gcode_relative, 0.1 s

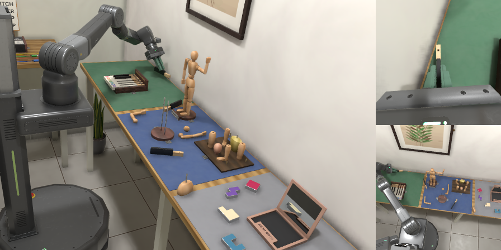R 709 339 67, 26 -59 -76, -94 -32 -8, 9. Base. Camera -211 -1418 799, 49 73 -48, 86 -49 13

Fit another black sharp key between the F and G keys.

G91 G1 X-9.6 Y-4.0 Z6.8 A-0.3 B0.5 C4.1 S0.0
